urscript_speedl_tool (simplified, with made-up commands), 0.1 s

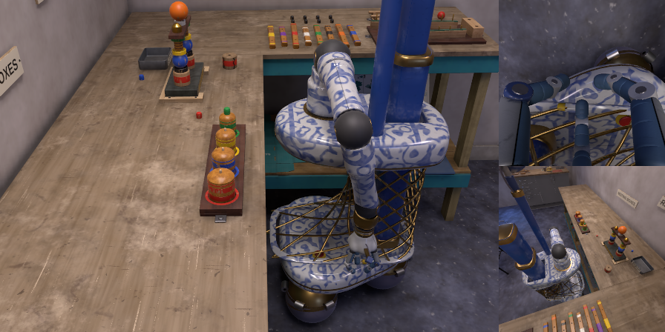R 332 1185 1190, 0 100 0, -88 0 47, 34, tips 0 -25 147, 22 12 146, -21 12 146. Base. Camera 1517, -1 55 83, 100 2 0

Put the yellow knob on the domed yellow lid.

speedl(in_tool([-0.189, -0.018, 0.042, 0.00, -0.01, -0.44]), a=5)
rq_move(194)
set_thumb([0.000, 0.000, 0.000])
set_index([0.000, 0.000, 0.000])
set_middle([0.000, 0.000, 0.000])
set_base([0.000, 0.000, 0.00])
